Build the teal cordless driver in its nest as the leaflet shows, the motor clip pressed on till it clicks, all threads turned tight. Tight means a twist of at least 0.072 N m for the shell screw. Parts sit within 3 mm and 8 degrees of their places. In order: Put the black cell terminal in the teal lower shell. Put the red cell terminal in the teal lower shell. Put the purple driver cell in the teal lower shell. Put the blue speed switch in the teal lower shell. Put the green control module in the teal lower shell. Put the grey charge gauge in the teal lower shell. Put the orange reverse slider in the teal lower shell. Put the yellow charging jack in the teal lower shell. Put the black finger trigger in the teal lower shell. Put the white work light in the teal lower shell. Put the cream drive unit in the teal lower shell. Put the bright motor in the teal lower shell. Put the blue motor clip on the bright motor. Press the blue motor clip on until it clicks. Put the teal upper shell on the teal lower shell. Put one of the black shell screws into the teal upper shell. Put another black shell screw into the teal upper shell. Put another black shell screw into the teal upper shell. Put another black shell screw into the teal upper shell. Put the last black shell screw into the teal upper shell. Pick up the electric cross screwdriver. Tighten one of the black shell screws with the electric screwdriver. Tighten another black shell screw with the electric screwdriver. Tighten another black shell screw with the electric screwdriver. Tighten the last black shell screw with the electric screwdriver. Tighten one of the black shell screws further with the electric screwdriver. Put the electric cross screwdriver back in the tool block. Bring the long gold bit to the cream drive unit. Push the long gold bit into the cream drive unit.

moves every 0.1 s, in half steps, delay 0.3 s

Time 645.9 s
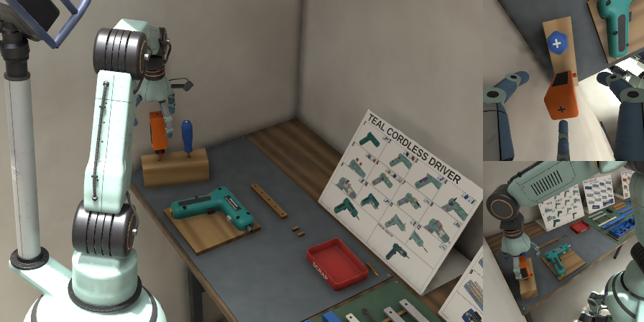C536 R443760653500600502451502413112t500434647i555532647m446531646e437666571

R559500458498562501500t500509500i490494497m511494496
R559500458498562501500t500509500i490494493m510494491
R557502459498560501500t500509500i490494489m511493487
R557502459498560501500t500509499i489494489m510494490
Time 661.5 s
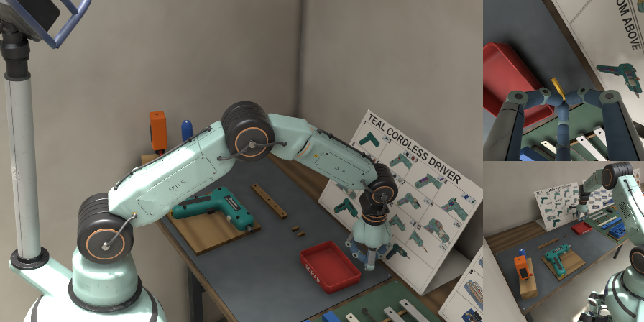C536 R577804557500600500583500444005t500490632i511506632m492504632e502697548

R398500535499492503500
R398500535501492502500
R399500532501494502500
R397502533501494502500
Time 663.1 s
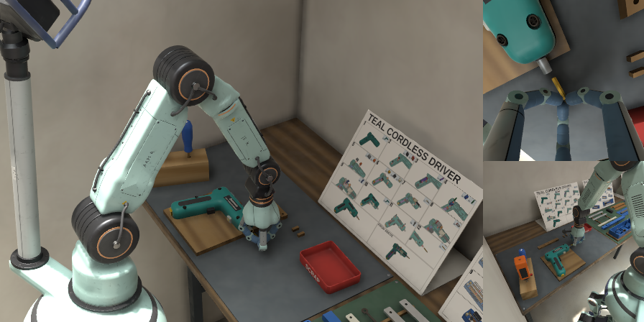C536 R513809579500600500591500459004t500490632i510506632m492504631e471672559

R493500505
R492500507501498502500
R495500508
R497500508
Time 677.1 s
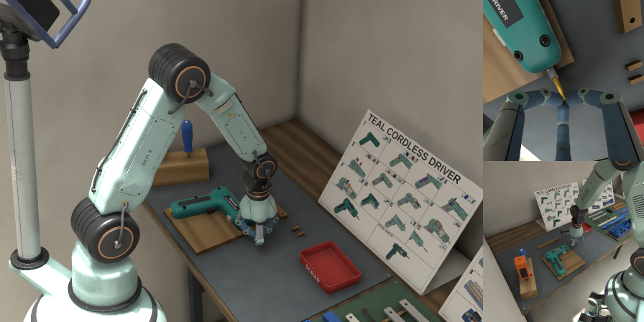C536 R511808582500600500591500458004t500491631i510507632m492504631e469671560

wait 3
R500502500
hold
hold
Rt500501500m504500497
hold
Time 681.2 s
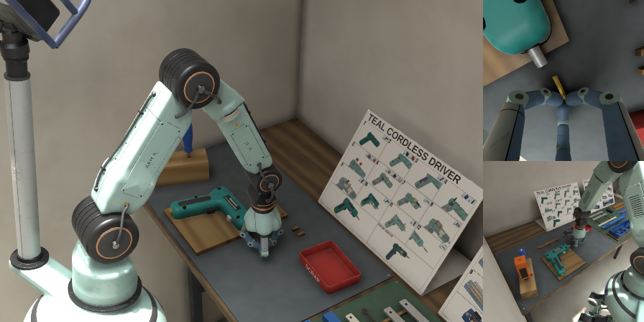C536 R514813576500600500591500458004t500491632i510507632m492504631e473674560

R500506500
R500506500
R500504500
R500504500
R500500500
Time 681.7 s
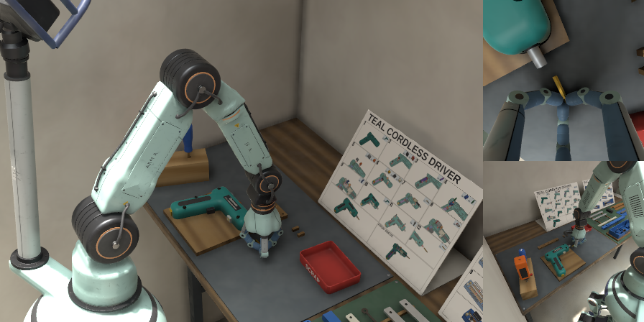C536 R514814576500600500591500458004t500491632i509507632m492504631e474675560

hold
Ri496498498
hold
hold
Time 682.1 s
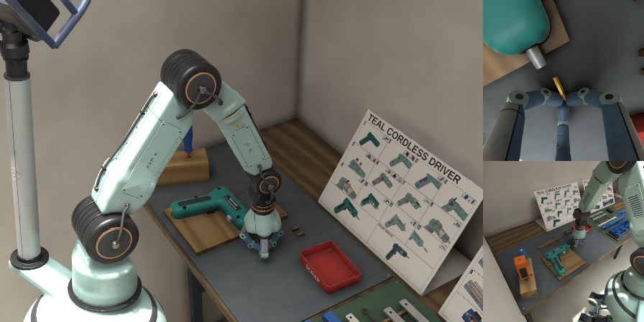C536 R514814576500600500591500459004t500491632i509507632m492504631e474675560

hold
Ri497499499m503500498
Rt500500499i499500500m501500500
Rt500498500i501501500m499501500
Rt500496500i503502500m497502500
Rt500495500i505502500m495503500
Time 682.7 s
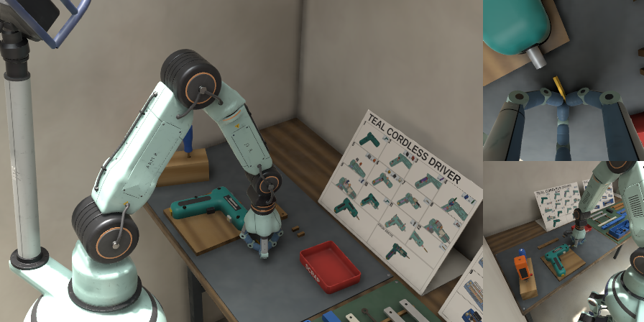C536 R514814576500600500591500459004t500491632i509507632m492504631e474675560

Ri504502500
Rt500497500i502500500
hold
hold
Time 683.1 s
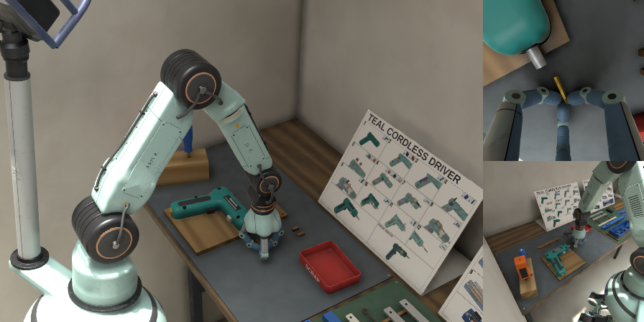C536 R514814576500600500591500459012t500486632i513509632m489506631e474675560

hold
R500498500
R500496500
R497496503500508500500m499501500
R495498504500518500500t500499501m499501501
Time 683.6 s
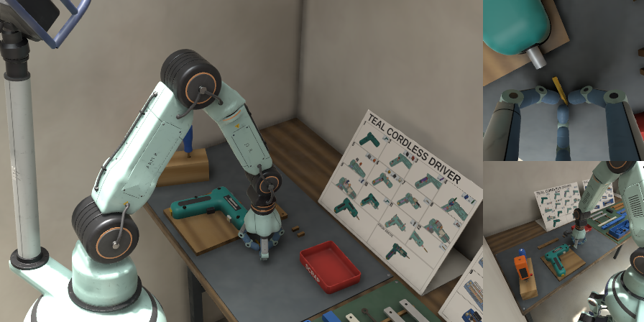C536 R514814576500600500591500458015t500484632i514509632m487507632e474675560

R493500505501522502500
R494500507501522502500
R495502504500514500500
hold
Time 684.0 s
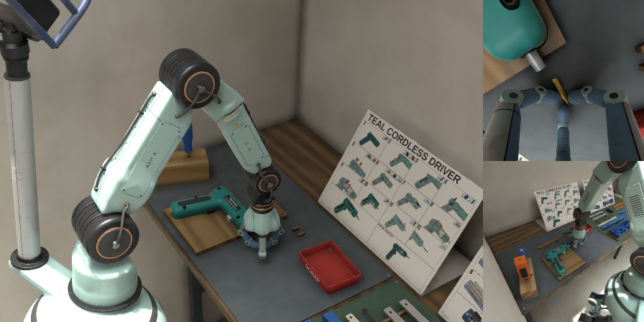C536 R513813577500600500587500451016t500484632i514509632m486507632e473674560

R500500500
hold
hold
hold
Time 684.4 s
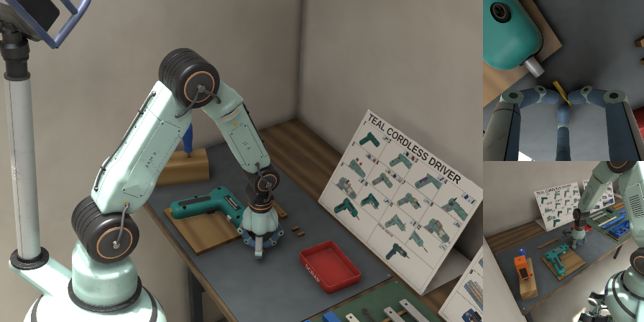C536 R512814578500600500583500444017t500484633i514509632m486508633e473674561

R500502500
R500504500
R500504500
R500506500
R500500500m500501500
Ri501500501
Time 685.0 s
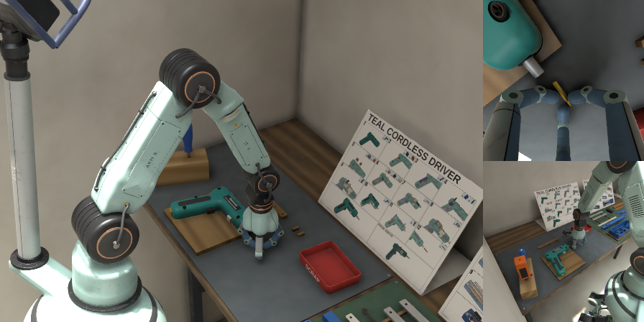C536 R513814577500600500583500444016t500484632i514509632m486508632e474675561

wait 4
Rt500505500i496497500m504497500
hold
R500502500t500505500i496497500
Rt500505500i495498500m504498500
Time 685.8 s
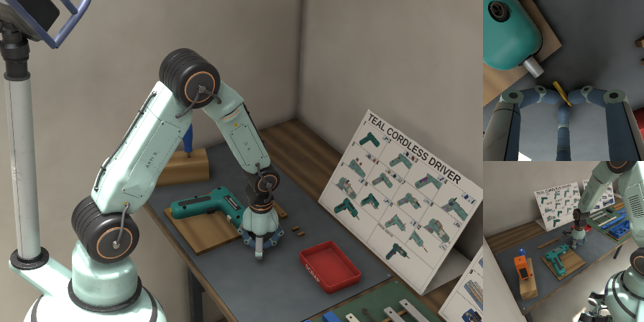C536 R513814577500600500583500444017t500484633i514508633m486508632e474675561

Rt500499500i499500500m501500500
Rt500501499i497498498m503499498
Rt500502498i495497496m504498497
hold
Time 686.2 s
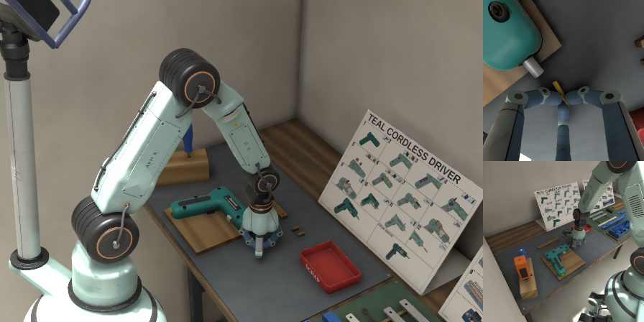C536 R513814578500600500583500444007t500489633i511506633m490505633e474675561

Rt500503498
hold
hold
R500498500
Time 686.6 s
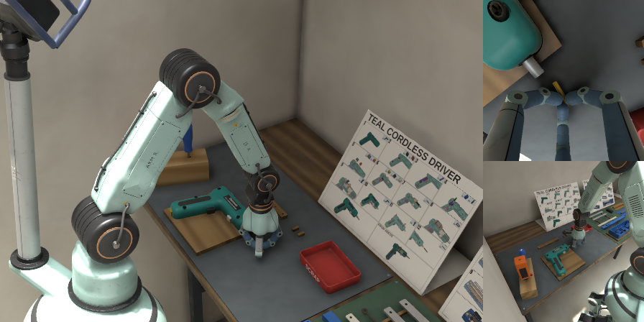C536 R513814577500600500583500444005t500489632i510506632m491504631e474675561

R500496500
R500490500
R500486500
R500486500
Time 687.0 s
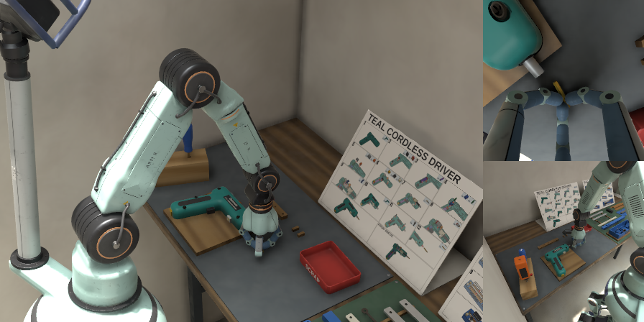C536 R512814577500600500583500444005t500490632i510506632m491503631e474675561

R500490500
hold
R500498500
hold
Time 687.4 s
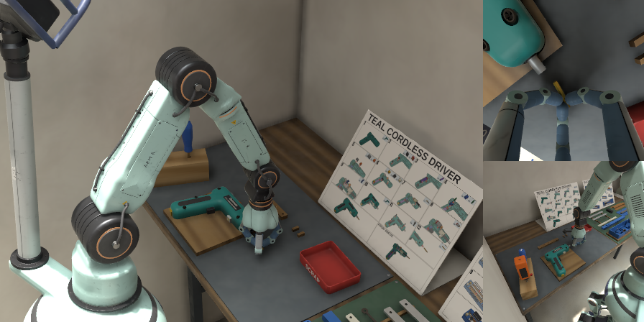C536 R512811577500600500583500444005t500490632i510506632m491503631e472673560

hold
R500498500
R501494502500498500500
R498492507500490500500
R496494512500482500500
R496496517500480500500
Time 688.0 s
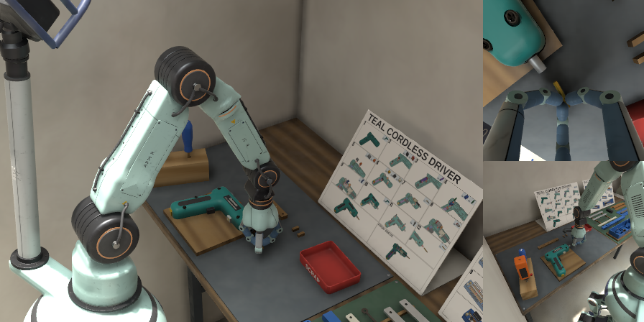C536 R512810578500600500583500444005t500490632i510506632m491503631e471673559

R496498517502482499500
R497500514
R497500508500496500500
hold
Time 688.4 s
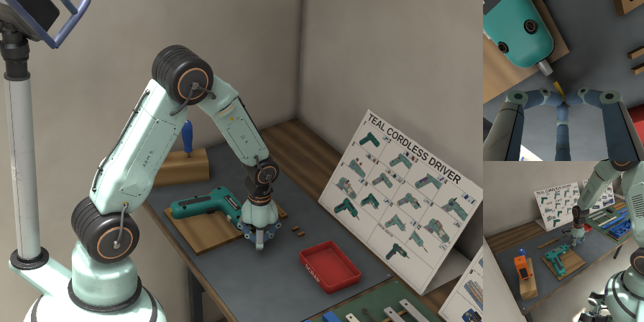C536 R512809580500600500588500453005t500490632i510506632m491503631e470672560

hold
Rt500502499i496496497m504501498
hold
hold
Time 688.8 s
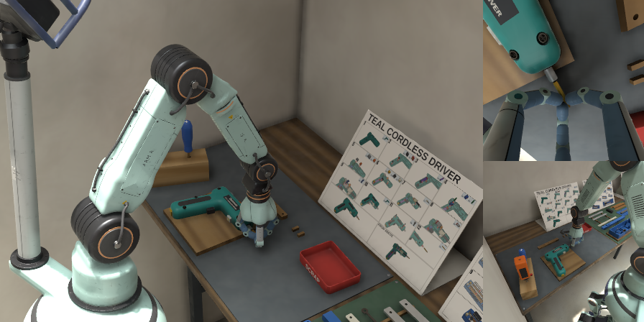C536 R511809582500600500591500458005t500490632i510506632m491503631e470672561

Ri495497497m503500498
hold
hold
hold
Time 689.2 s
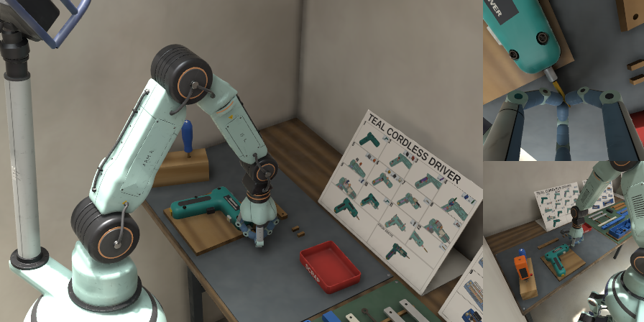C536 R511809582500600500591500458005t500490632i510506632m492503631e470672561

hold
R501500502
R501498502
R501498502
hold
R499500503
